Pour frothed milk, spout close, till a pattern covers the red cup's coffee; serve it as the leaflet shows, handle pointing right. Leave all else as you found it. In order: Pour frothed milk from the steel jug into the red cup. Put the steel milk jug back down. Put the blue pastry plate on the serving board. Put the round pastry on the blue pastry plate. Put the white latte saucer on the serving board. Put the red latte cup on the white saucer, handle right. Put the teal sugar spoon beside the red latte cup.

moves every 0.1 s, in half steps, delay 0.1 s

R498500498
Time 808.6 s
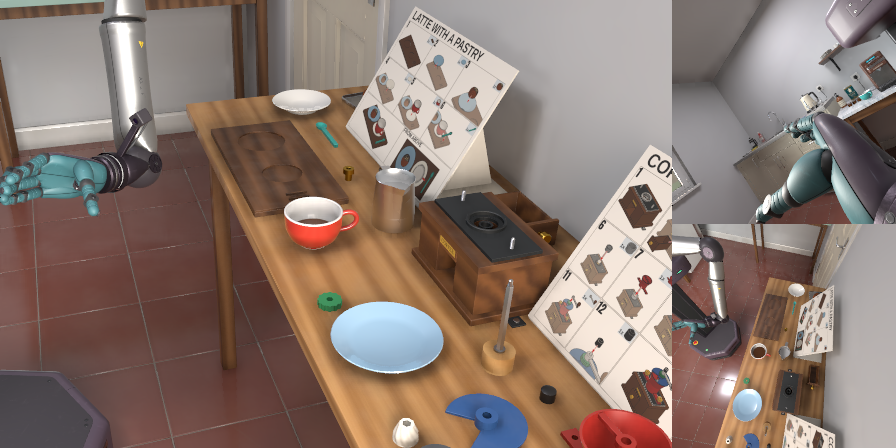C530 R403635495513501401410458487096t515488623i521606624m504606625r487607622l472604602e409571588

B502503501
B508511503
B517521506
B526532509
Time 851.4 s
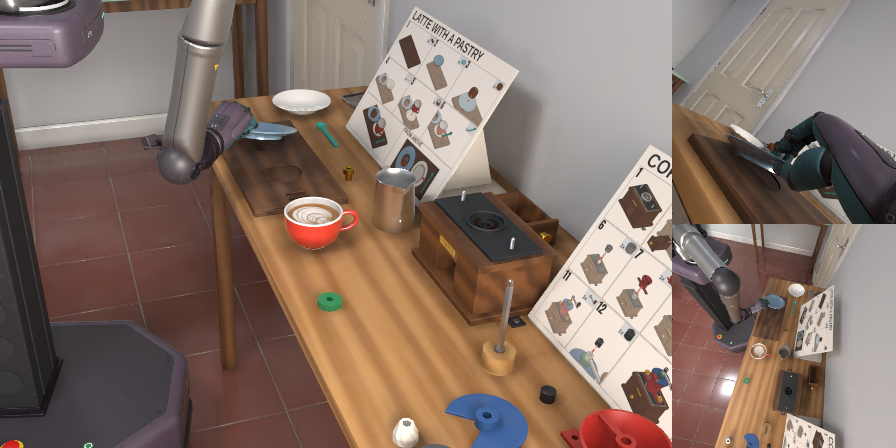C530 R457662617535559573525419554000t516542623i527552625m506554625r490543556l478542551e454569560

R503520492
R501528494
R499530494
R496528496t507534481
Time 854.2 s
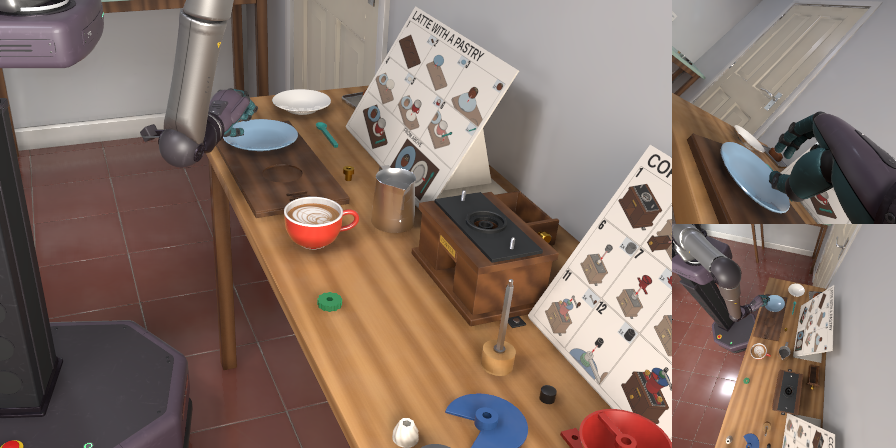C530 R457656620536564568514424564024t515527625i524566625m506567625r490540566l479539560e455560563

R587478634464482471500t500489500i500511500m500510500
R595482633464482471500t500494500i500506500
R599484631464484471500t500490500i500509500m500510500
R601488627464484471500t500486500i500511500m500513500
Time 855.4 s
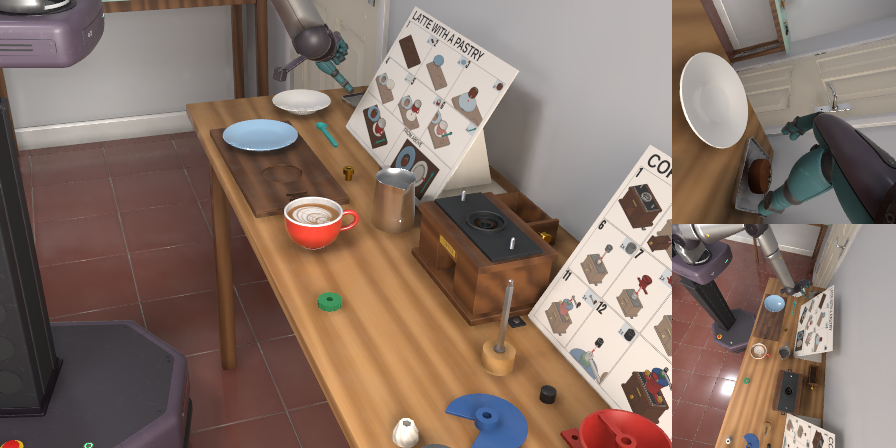C530 R506653679554575539466477591092t515494625i524600626m507600626r490540566l479539560e451542616

R588516568474488478500
R566514548481492484500
R540510526489496489500
hold
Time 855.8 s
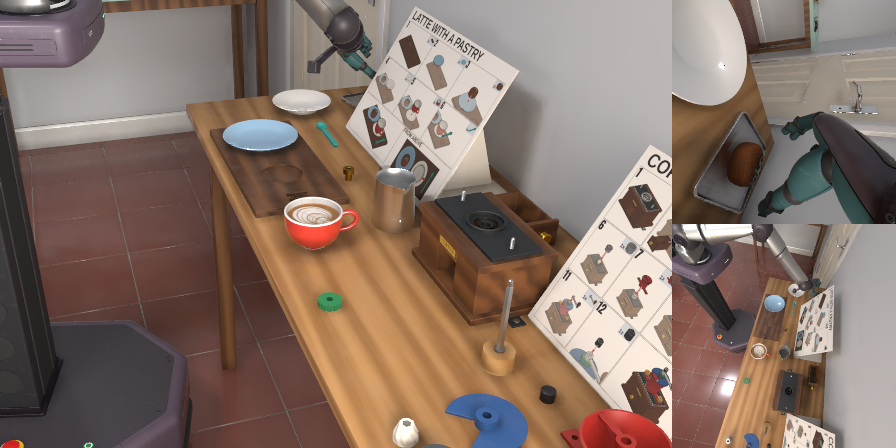C530 R523656693561573531457498590092t515494625i524600626m507600626r490540566l479539560e449553628

hold
hold
hold
hold
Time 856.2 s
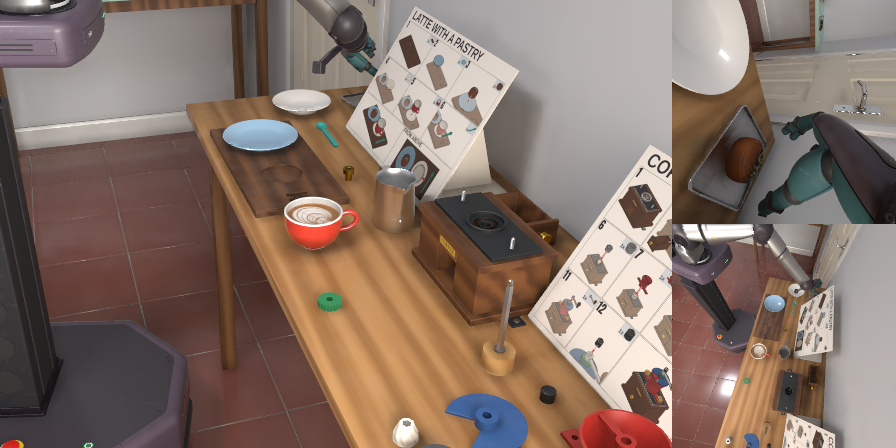C530 R525657694562572531456500590091t515494625i524600626m507600626r490540566l479539560e448556630

hold
R498498496
R499498494
hold
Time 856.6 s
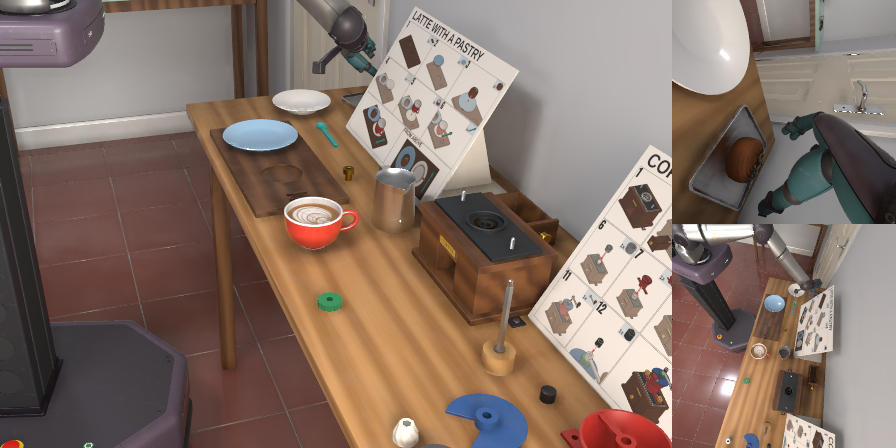C530 R525657694562572531456500590091t515494625i524600626m507600626r490540566l479539560e449556630

hold
hold
R498500498
R498506500
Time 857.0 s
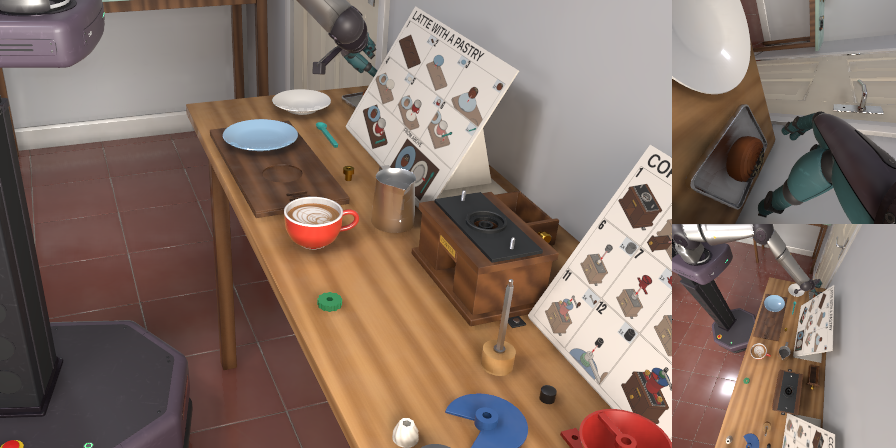C530 R525657693562572531456500590091t515494625i524600626m507600626r490540566l479539560e449556629

R500518502
R504534504
R509550507498500500500
R510558505
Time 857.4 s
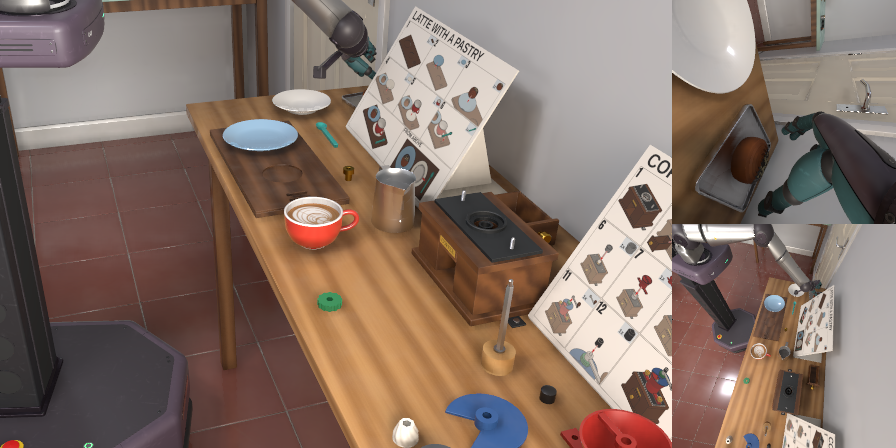C530 R525660694562572531456500590091t515494625i524600626m507600626r490540566l479539560e449558630

R510556505t500504500i500495500m500495500
R508542503t500510500i500489500m500489500
R504526500t500510500i500489500m500489500
R502512500t500508499i500490499m500489499
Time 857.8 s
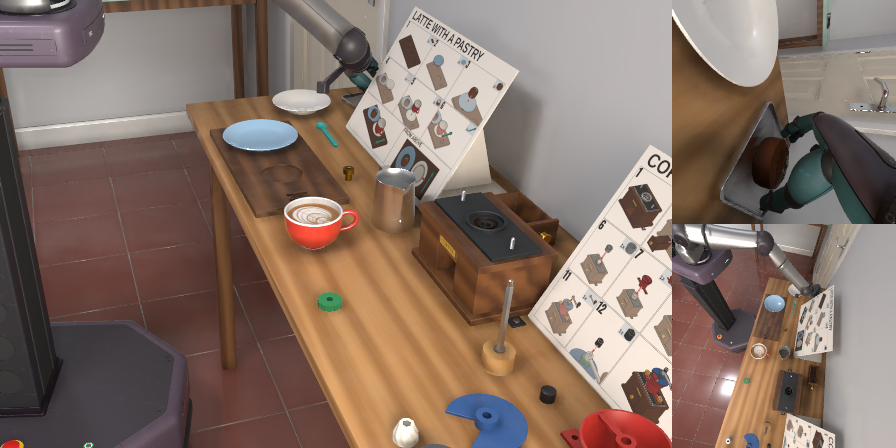C530 R527669695562572530456501590076t515501625i524591626m506592626r490540566l479539560e449570630

R500504498t500509500i500489500m500488500
Rt500509500i500495500m500494500
Rt500501500i500499500m500501500
Rt501504500i500499500m500500499r500500498l500501498
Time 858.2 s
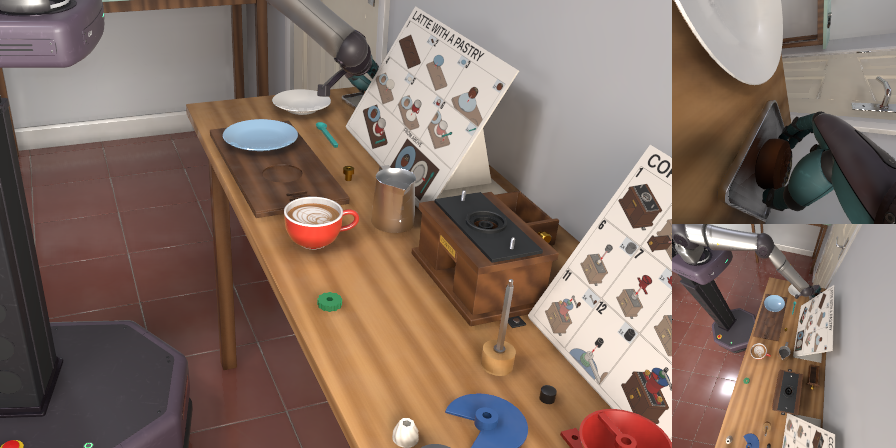C530 R528670695562572530456500590063t514506625i524584625m506584626r490540566l479539560e449572630

R498500498t501504500i500498500r500500497l500500497
Rt501505500i500497500m500497500r500500497
Ri500496500r500500497l500500498
R498496498l500501498
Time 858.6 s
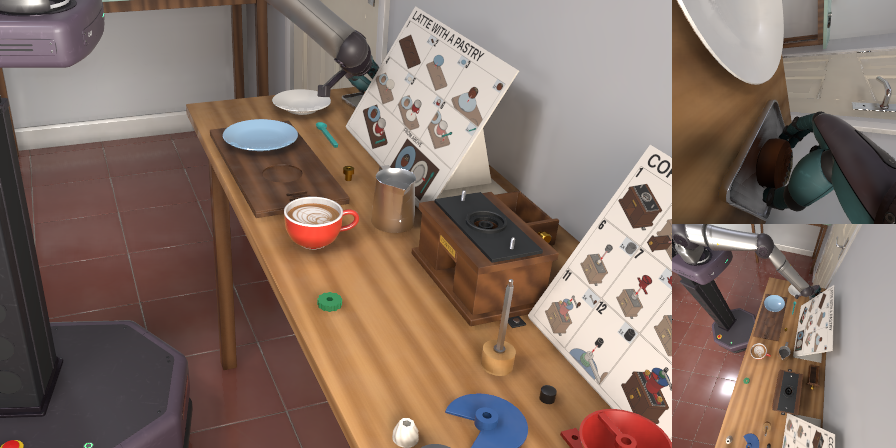C530 R528671695562572530456500590062t515507625i524584625m506584625r490540563l479539557e449572630

R498490498r500501498
R496480496l500501499
R493466493
R483452485t500505500m500498500r499501499
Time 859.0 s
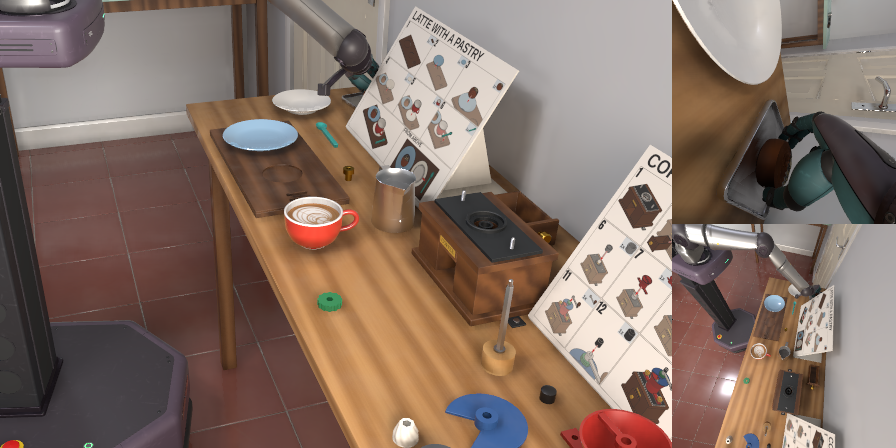C530 R528670695562572530456501590061t515507625i524584625m506583625r490541561l478540555e449571630

R467446469502502500500
R446448447500504500500
R424456427500504500500t500505500i499496500m500498500l501500499
R409464412500506500500
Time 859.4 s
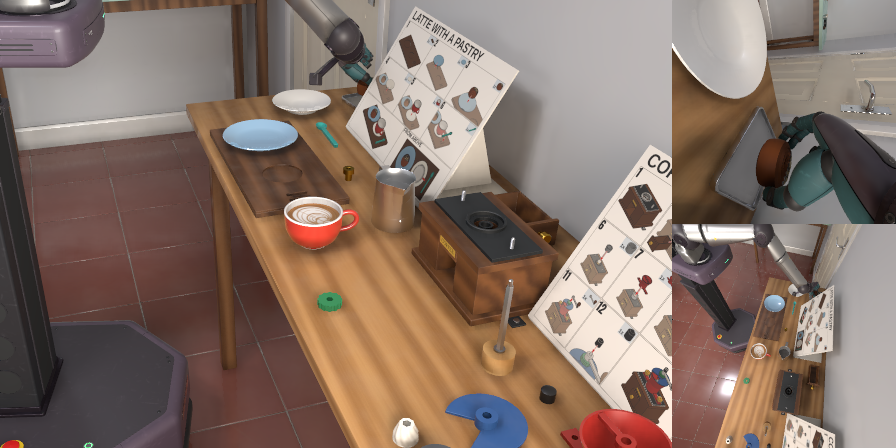C530 R522661690563572529458500591060t515508625i524583625m506583625r490542560l478541555e449558629

R400474401
R394482399500506502500
R393488396500506502500
R393492396500506502500
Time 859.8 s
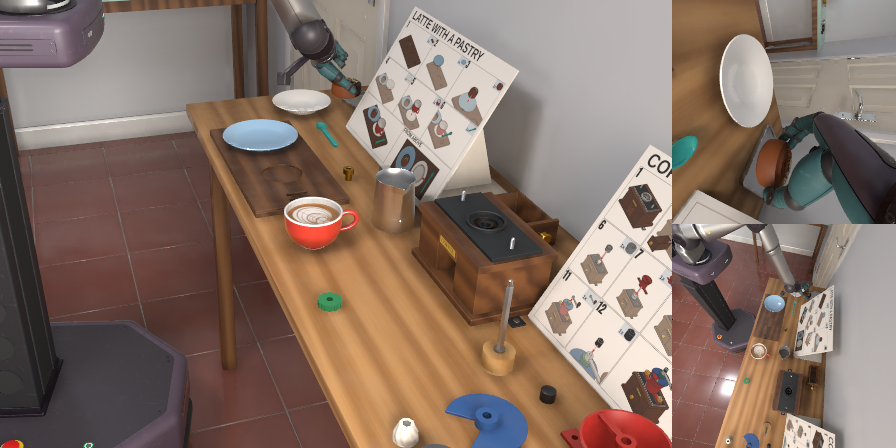C530 R506657674564572527460500592060t515508625i524583625m506582625r490542560l479541554e449541621

R393494396500506500500
R395498395500506500500
R395500395500506500500
R395504395500506500500
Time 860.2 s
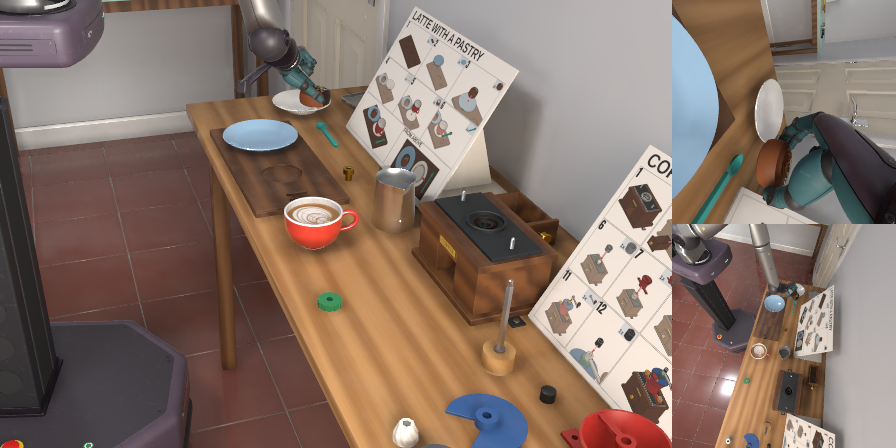C530 R489656657565572525464500593059t515508625i524582626m506582625r490542560l479541554e448532615

R395508397500506500500
R402512403500506500500
R411516412500506500500t499505500m500498500
R428518430
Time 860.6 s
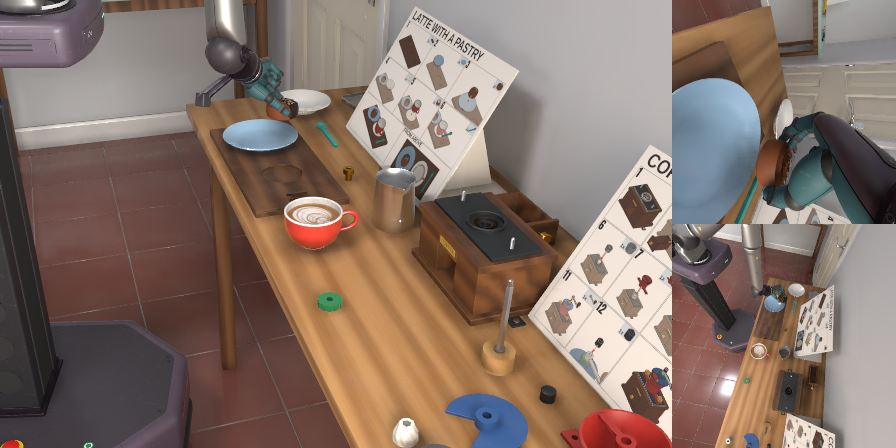C530 R472658640566572523467500594059t515508625i524582626m506582625r490542560l479541554e449530609

R446518449500504500500
R467514469
hold
hold
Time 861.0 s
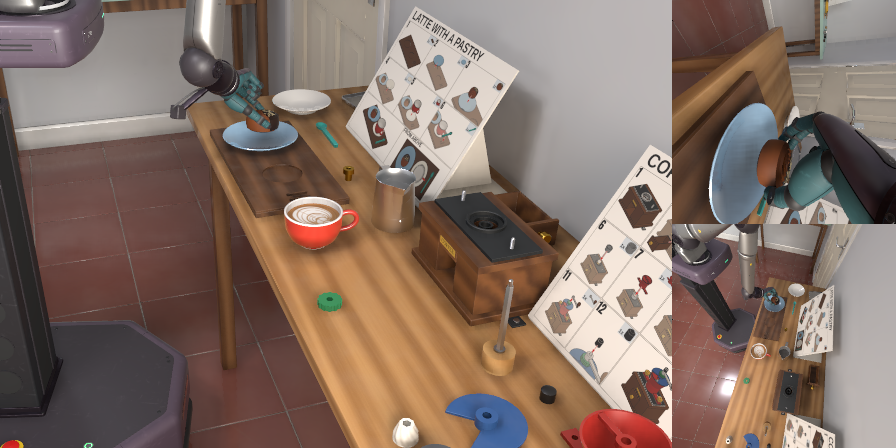C530 R464661632566572522469500595058t514509625i524582626m506582626r490542560l479541554e451534605

hold
R498498498
hold
R498500498
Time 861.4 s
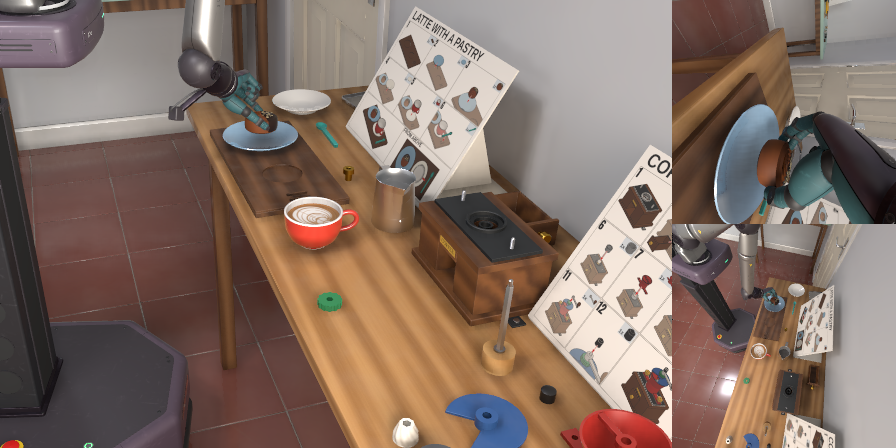C530 R464661632566572521469500595058t514509625i524582626m506582626r490542560l479541554e452535605

R498506498t501505500i500496500m500498499
R496516496
R496526496
R496530496
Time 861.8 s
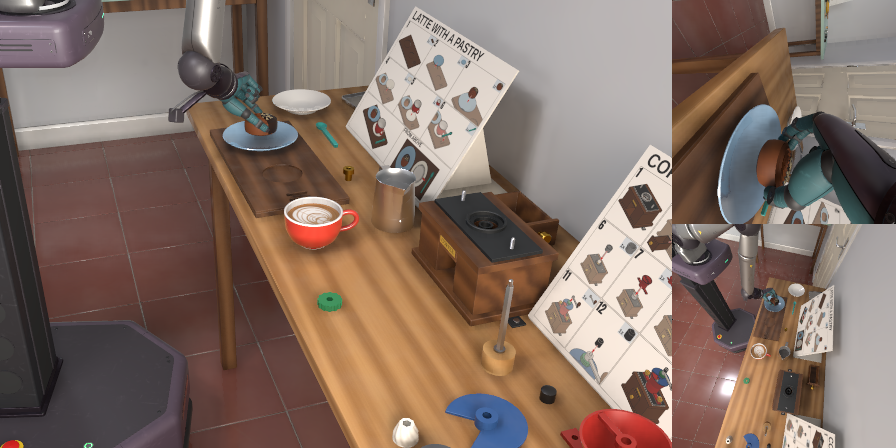C530 R464663632566572521469500595057t515509625i524582626m506581625r490542560l479541554e452536605

R496528498
R498520498t500504500i500498500
Rt500501500i500499500m500499500
R498504498t500499500i500501500m500501500
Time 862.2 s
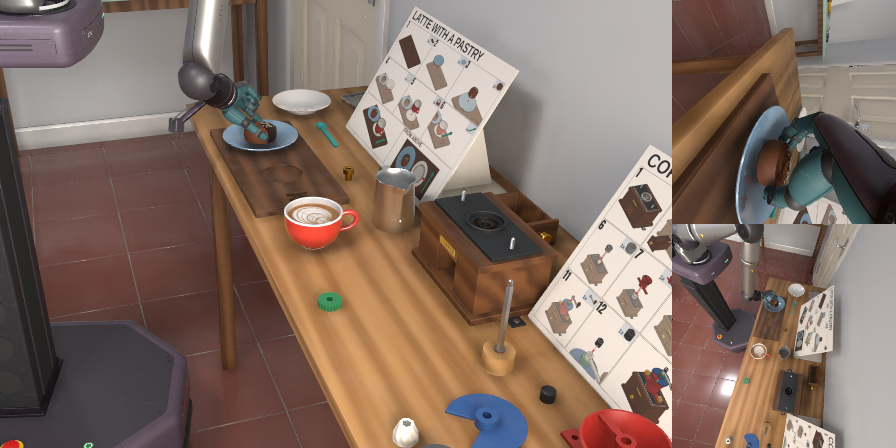C530 R463667631566572522469500595057t515509625i524582626m506581625r490542560l479541554e454541605

R498502498t500497500i500503500m500504500
Rt500495500i500505500m500506500
Rt500486500i500514500m500515500r500500502l500500502
Rt500490500r500499504l500500503
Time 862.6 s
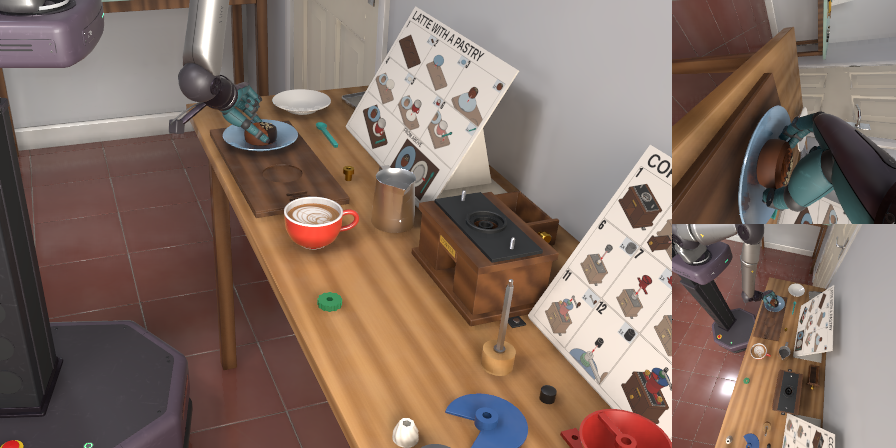C530 R463668631566572522469500595067t514504625i524586626m506586625r490542560l479541554e454542605

Rr500499505
Rr500499503l500500502
Rr500500502
Rl500500501
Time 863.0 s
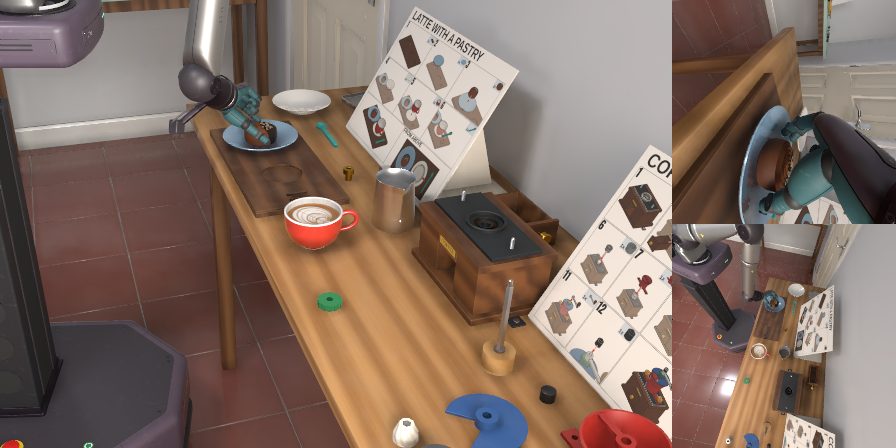C530 R463668631566572521469500595086t514496625i524597626m506597625r490540565l478540557e454542605

R498498500r500500501
hold
Rl501499501
R498498500
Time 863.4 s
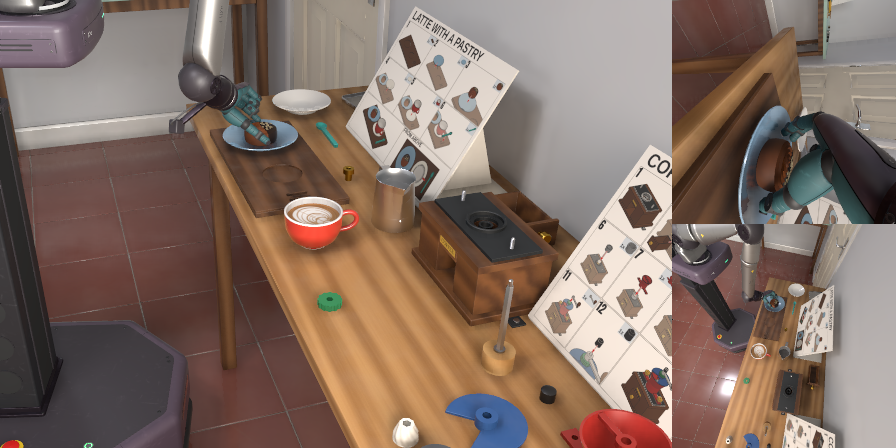C530 R463668631566572521469500595086t514496625i524597626m506597625r490540566l478540558e454542605

hold
Rl500499501
hold
R498494498
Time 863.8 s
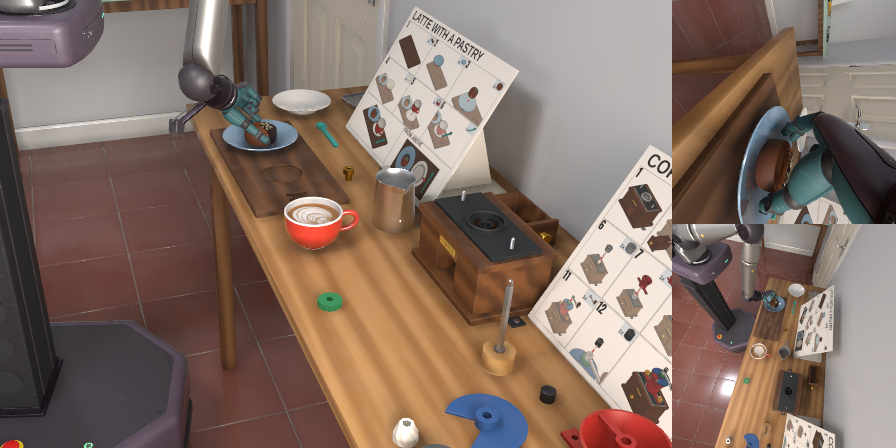C530 R463668632566572521469500595086t514496625i524597626m506597625r490540566l479539559e454542605

R496486498
R492472497
R486452495
R486438499506504503500
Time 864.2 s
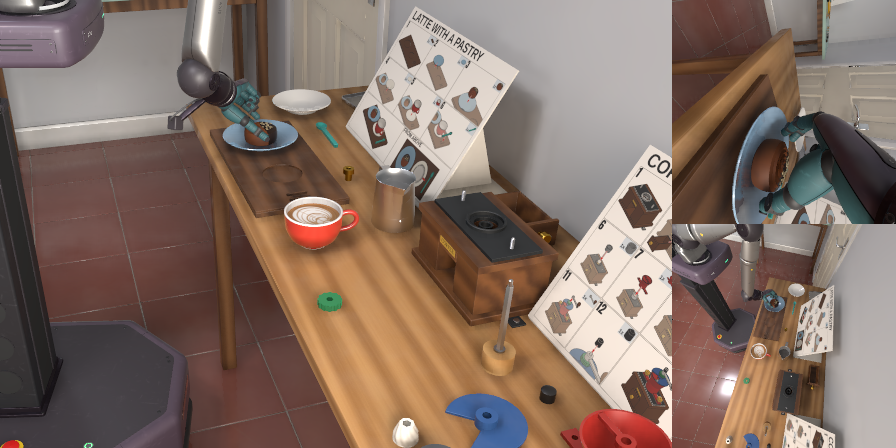C530 R463665632566572521469500595086t514496625i524597626m506597625r490540566l478539560e453540605

R485430509512508505500
R490438525523518508500t501504500i500496500m500495501
R496454546537528511500
R500474564549536514500t500511500i500490500m500488500
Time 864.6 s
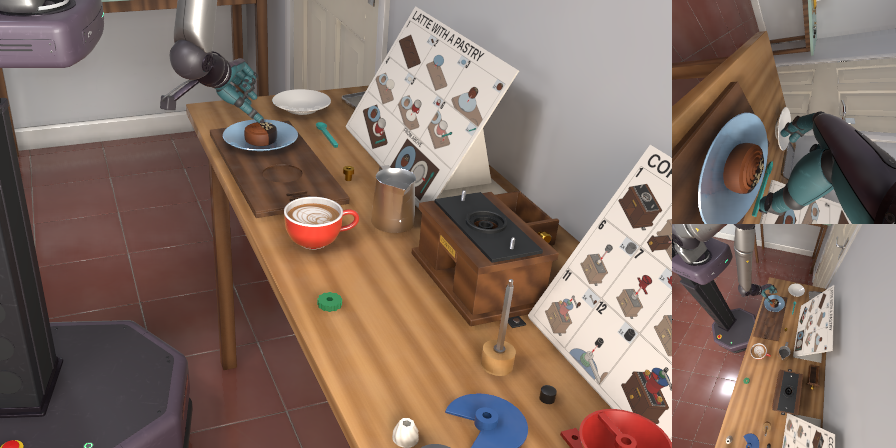C530 R461655634565572523475492596081t515498625i524594626m506594625r490540566l478539560e450531603

R505492579557542517500t500510500i500490500m500488500
R507502587561544517500t500510500i500490500m500488500
R508510589563546517500t500510500i500489500m500488500
R508516589563548517500t500509500i500489500m500488500
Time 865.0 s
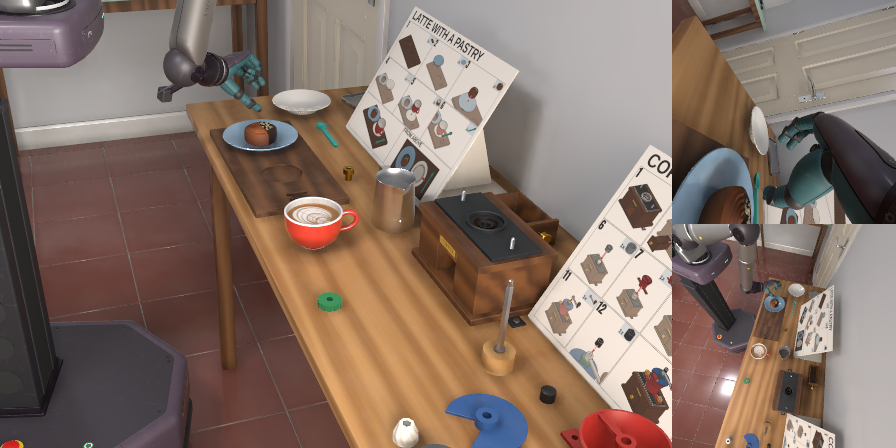C530 R462653647564570530500461592056t515510625i524582626m506580626r490540566l478539560e454539598

R507520587563548519500t500509500i500487500m500487500
R507524587563548519500t500510500i500486500m500489500
R507528585563548517500t500511500i500493500m500494500
R507532581561546517500t500511499i500494499m500496499
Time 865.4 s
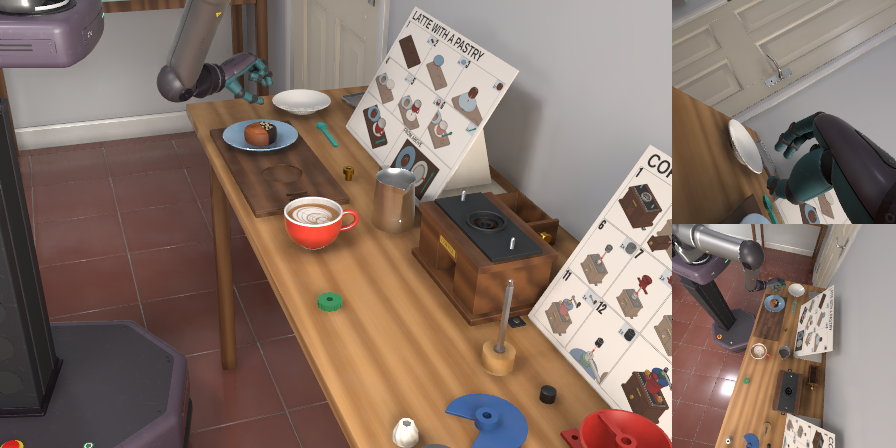C530 R463656662566566537528433569028t515522625i524566626m506565626r490540566l478539560e459561596

R504534573555542515500t500504499i499495499m500496499r500500499l501501499
R503530558547534514500t500504500i500498500m500499500r501500500l501500500
R501526540535526509500t500502500i500499500m500499500r500500499
R500516522522516506500i500501500m500501500r500500501
